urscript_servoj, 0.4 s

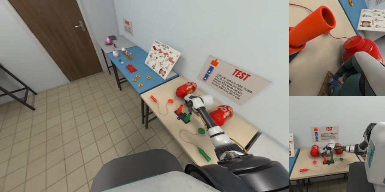R joints 4 38 87 35 -49 -27, 477 -495 20, 12 -33 -94, 94 34 0, 4, tips 15 33 124, 16 60 125, 7 44 74, -10 40 66, -22 39 60. Torso joints 391. Base. Camera 74 -22 691, 64 -14 -76, -21 -98 0
servoj([0.0766, 0.6648, 1.5146, 0.6087, -0.8630, -0.4788])
rq_move(245)
set_thumb([0.015, 0.033, 0.124])
set_index([0.016, 0.060, 0.125])
set_middle([0.007, 0.044, 0.074])
set_ring([-0.010, 0.040, 0.066])
set_little([-0.022, 0.039, 0.060])
set_torso([0.391])
set_base([0.000, 0.000, 0.0000])

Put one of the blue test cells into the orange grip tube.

servoj([0.0735, 0.6704, 1.5250, 0.6098, -0.8703, -0.4709])
rq_move(255)
set_thumb([0.016, 0.044, 0.121])
set_index([0.018, 0.050, 0.122])
set_middle([0.007, 0.044, 0.071])
set_ring([-0.010, 0.040, 0.063])
set_little([-0.021, 0.039, 0.058])
